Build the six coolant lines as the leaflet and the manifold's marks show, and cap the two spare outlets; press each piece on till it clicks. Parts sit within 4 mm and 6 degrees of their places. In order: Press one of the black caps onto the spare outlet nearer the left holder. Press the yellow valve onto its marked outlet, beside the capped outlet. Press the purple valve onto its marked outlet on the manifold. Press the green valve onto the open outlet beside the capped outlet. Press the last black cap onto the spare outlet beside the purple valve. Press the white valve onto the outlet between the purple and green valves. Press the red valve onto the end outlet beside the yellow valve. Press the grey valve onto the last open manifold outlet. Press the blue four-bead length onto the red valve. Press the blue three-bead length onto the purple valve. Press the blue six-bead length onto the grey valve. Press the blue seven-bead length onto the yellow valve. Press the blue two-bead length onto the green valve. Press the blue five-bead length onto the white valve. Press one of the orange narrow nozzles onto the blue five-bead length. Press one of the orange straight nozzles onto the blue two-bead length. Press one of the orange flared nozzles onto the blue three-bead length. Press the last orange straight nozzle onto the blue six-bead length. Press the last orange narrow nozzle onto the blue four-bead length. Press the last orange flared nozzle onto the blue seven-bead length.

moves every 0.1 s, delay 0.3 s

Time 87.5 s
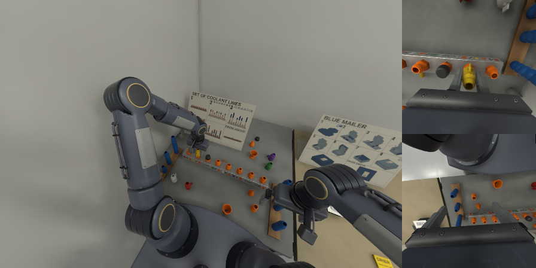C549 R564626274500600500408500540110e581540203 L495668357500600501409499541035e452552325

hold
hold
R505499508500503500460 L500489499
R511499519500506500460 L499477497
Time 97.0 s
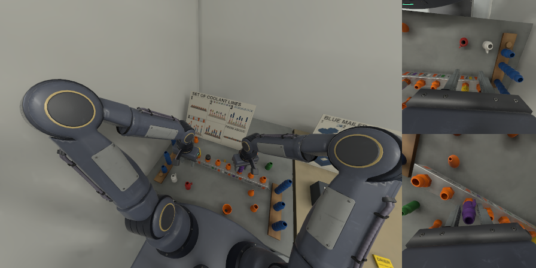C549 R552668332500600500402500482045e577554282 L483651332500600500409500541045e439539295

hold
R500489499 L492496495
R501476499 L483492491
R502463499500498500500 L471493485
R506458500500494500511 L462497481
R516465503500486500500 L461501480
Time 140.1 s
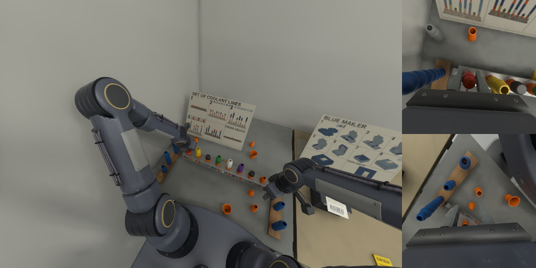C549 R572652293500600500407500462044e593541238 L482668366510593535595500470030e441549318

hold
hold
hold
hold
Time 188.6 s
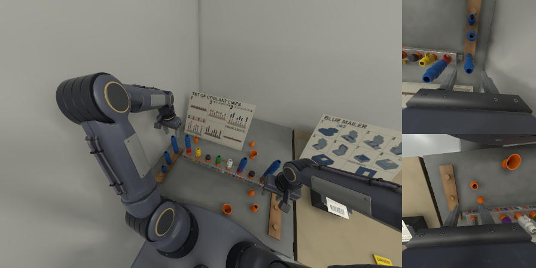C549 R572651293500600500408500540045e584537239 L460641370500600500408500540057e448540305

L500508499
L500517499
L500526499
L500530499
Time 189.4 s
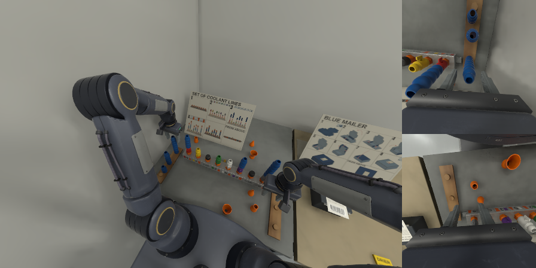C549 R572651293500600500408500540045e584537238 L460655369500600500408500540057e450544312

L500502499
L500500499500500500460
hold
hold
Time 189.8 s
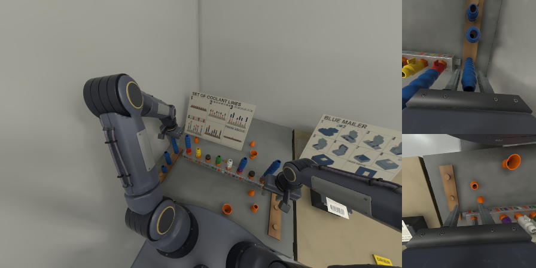C549 R572651293500600500408500540045e584537238 L460659370500600500408500540030e451545314

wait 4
L500488499
L500475498
L501462496
L503454491
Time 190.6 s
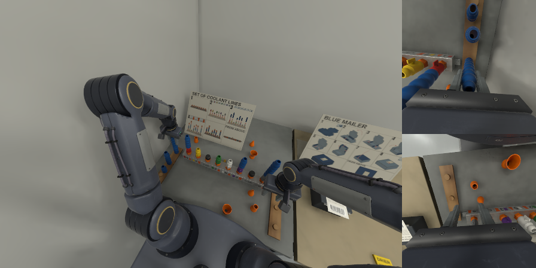C549 R572651293500600500408500540045e584537238 L460659369500600500408500540029e451544313

L506453482
L510457473
L515464467
L522468465
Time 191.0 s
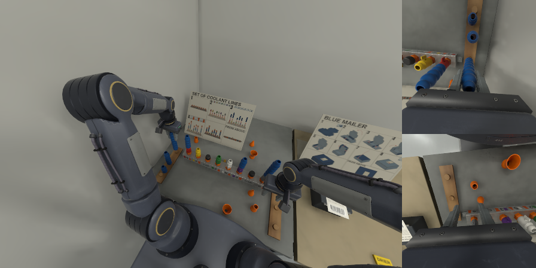C549 R572651293500600500408500540045e584537238 L461642367500600500408500540029e446539301

L531472469
L538476478
L543478492
L545479503
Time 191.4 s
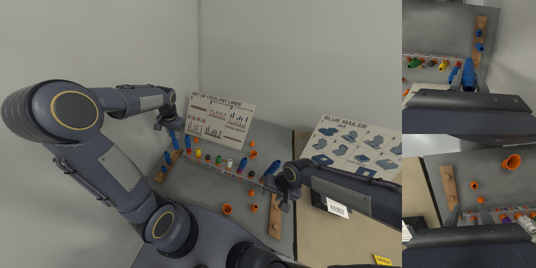C549 R572651293500600500408500540045e584537239 L468627354500600501408500540029e440536287

L540485511
L534490515
L524498513
L514504507
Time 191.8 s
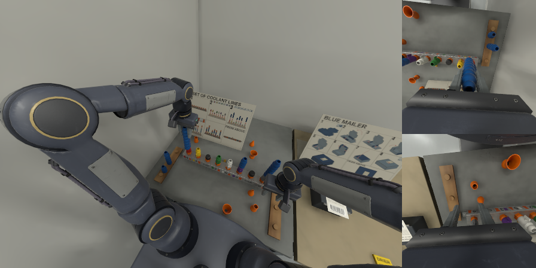C549 R572651293500600500408500540045e584537239 L486618352500600500408500540029e445536292

L505504503
hold
hold
hold
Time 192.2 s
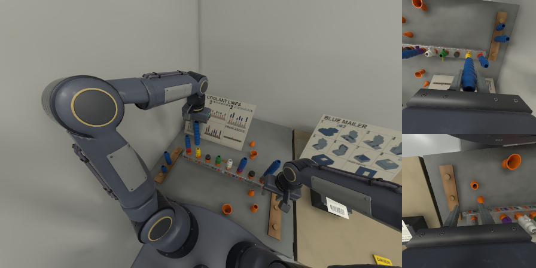C549 R572651293500600500408500540045e584537238 L495618357500600500408500540029e450537297

hold
L500511499
L500523499
L499528499
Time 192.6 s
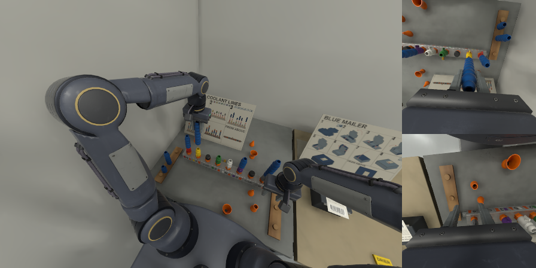C549 R572651293500600500408500540045e584537239 L495618357500600500408500540029e450537297

L499526499
L499521499
L500516499
L500512499
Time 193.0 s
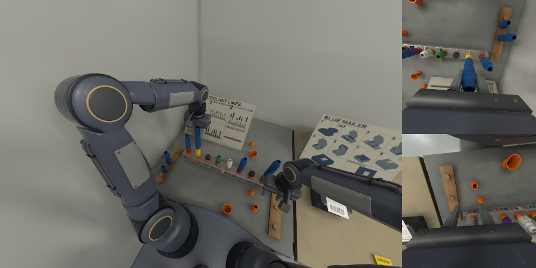C549 R572651293500600500408500540045e584537239 L495629357500600500408500540029e453537300

L500510499
L500509499
L500512499
L499513499
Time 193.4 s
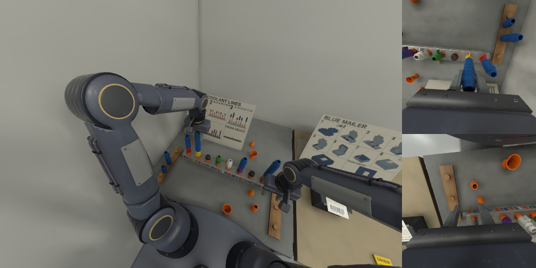C549 R572651293500600500408500540045e584537239 L495634357500600500408500540029e454538302

hold
hold
L500509499
L500506499500500500516
L500505499
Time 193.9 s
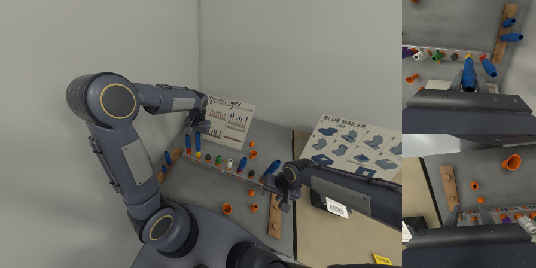C549 R572652293500600500408500540045e584537240 L495635358500600500408500540029e454538303

hold
hold
hold
hold
hold
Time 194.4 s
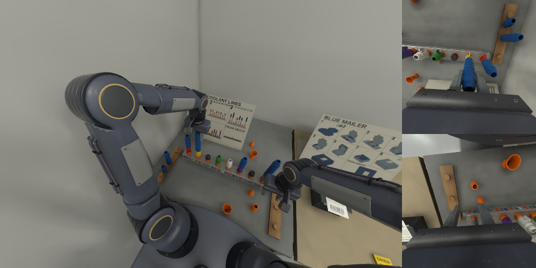C549 R572651293500600500408500540045e584537239 L495635357500600500408500540039e455538303

hold
hold
L499488499
L499474498500499500500
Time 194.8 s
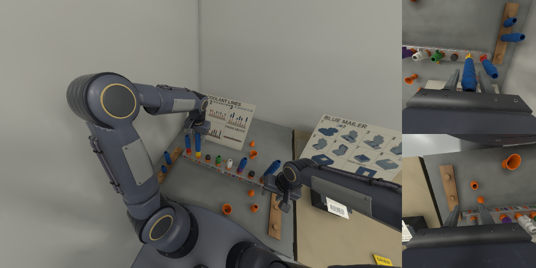C549 R572651293500600500408500540045e584537239 L495636357500600500408500540045e455538302

L498459498500497500500
L496451497500493500511
L493451496500488500500
L489458495500482500500
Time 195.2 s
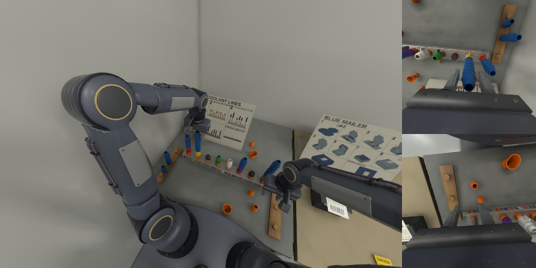C549 R572651293500600500408500540045e584537238 L495629357500600500408500539045e452537298

L485471494500476500500
L483486493500472500500
L482499492500470500500
L482508492500469500500
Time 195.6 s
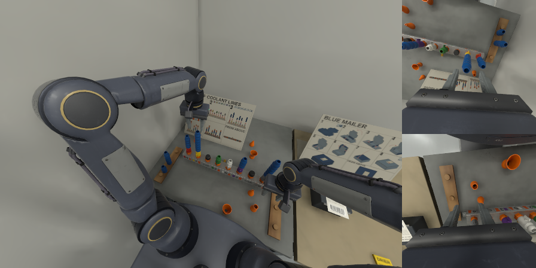C549 R572651293500600500408500540045e584537239 L491609355500600501402500518056e446536292

L482515492500470500500
L482518492500471500500
L482518492500471500500
L483518492500471500500
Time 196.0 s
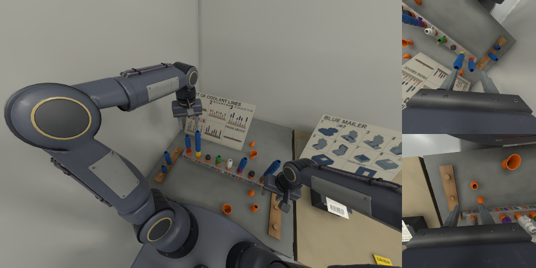C549 R572651293500600500408500540045e584537239 L484610352500600501403500474056e441536287

L482519492500471500500
L482519491500471500500
L482519491500470500500
L483518492500471500500
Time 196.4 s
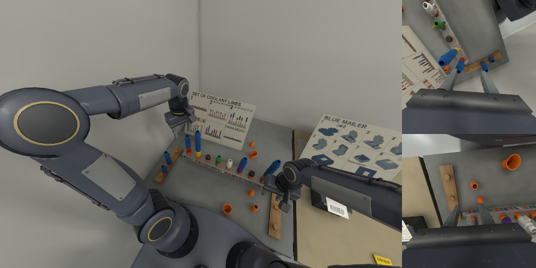C549 R572651293500600500408500540045e584537239 L477618350500600501423500436056e438536285

L483519492500470500500
L483519492500471500500
L482519492500470500500
L482519492500470500500
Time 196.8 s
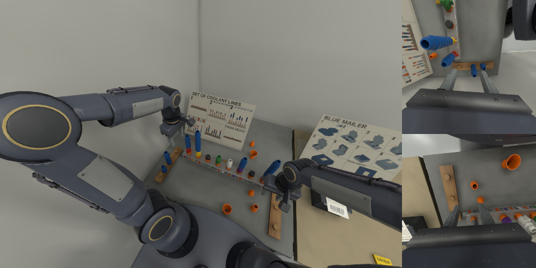C549 R572651293500600500408500540045e584537239 L469627347500600500457500410056e436536282

L483518492500471500500
L483519492500471500500
L482520492501471500500
L483520492501471501500
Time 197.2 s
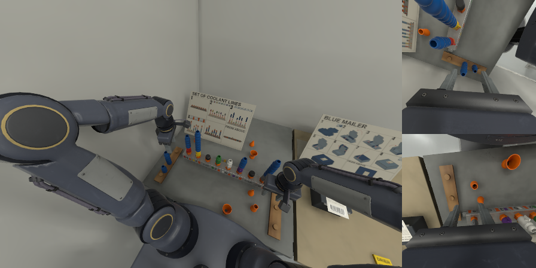C549 R572651293500600500408500540045e584537239 L462635344500600500500500400056e436537282

L483522492500472501500
L483525492500472500500
L484529492500474500500
L486532493500477500500
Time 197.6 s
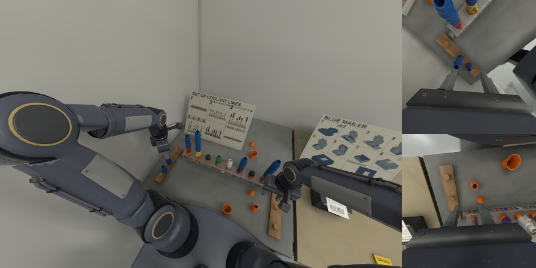C549 R572651293500600500408500540045e584537239 L455644341499600500542500409056e437537283

L490532495500482500500e517502529
L493530496501487500500
L496524497501493500500
L497517498
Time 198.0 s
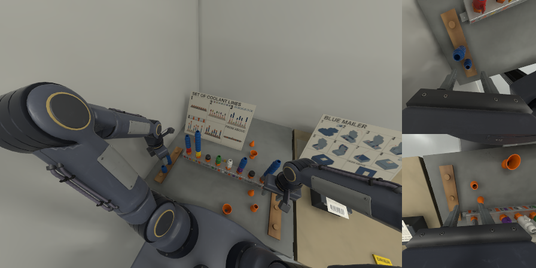C549 R572651293500600500408500540045e584537239 L448657338500600499572500431056e442537293

L499508499
hold
hold
hold
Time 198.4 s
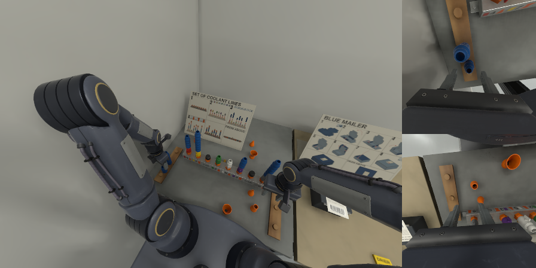C549 R572651293500600500408500540045e584537239 L447667337500600500578500437056e446539301

L501506499
L501514500
L501523499
L500527499
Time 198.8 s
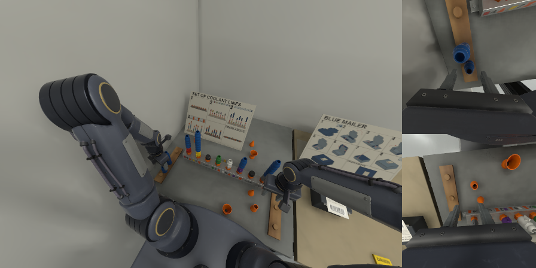C549 R572651293500600500408500540045e584537239 L447668337500600500578500437056e446540302

L500525499
L500518499500500500460
L500512498500500500460
L500506499501500500460
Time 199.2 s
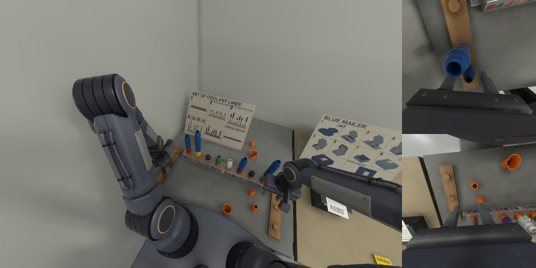C549 R572651293500600500408500540045e584537239 L447679337500600500578500437056e449545314

L500502500501500500460
L500500499500500500464
hold
hold
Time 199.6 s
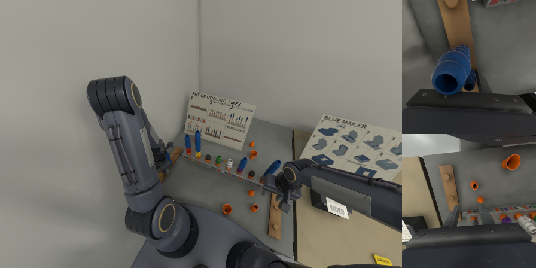C549 R572651293500600500408500540045e584537239 L447682337500600500578500437030e449548318

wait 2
L500488499
L502476497500501500500
L514467492500507500500
L527464485500513500500
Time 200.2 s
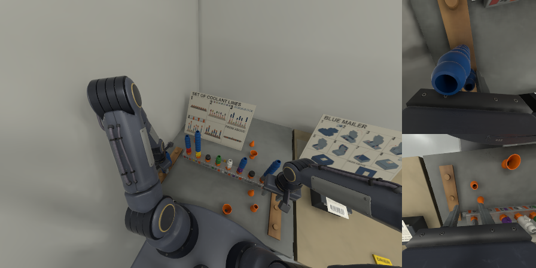C549 R572651293500600500408500540045e584537238 L447681337500600500578500437030e449547316

L537467482500518500500
L542473482500521500500
L546477484500522500500e493494476
L548479487500522500500
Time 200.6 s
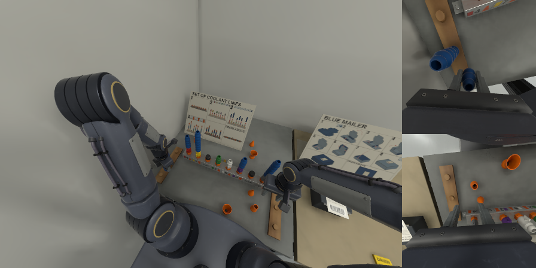C549 R572651293500600500408500540045e584537239 L457667333500600500566500425030e449538299

L548480491499522500500
L550480496499523499500
L551480501500523499500
L550480505500523499500
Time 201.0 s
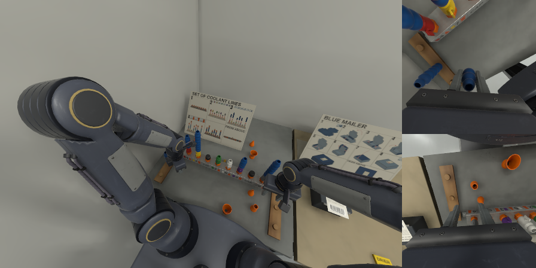C549 R572651293500600500408500540045e584537239 L477657328499600501539501408030e448535292

L550480510500523499500
L547481515500523500500
L546482519500523500500
L545484523500523499500
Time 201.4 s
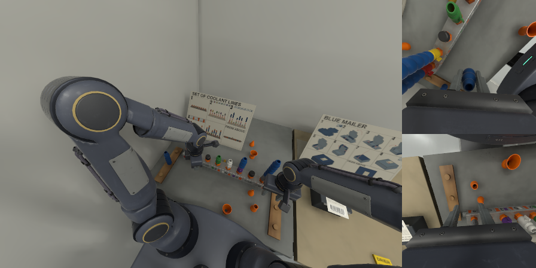C549 R572651293500600500408500540045e584537239 L498649330499600501505501400030e456535294

L539488524500521499500
L532492522500518500500
L522500516500512500500
L512506509500507499500
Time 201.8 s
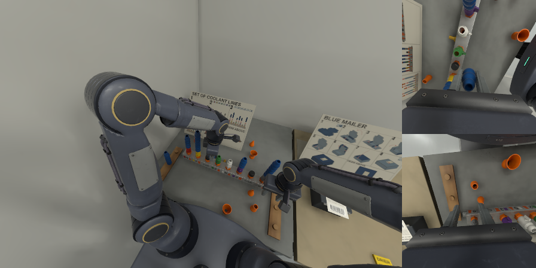C549 R572651293500600500408500540045e584537239 L517642339500600500472500404030e467537301

R499499499 L505505504
hold
hold
hold
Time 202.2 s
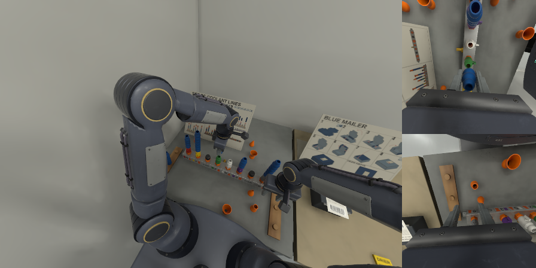C549 R572651293500600500408500540045e584537238 L524643344500600500460500408030e472540305

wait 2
L499519498
L499537498500500501500
L499534499
L499520499
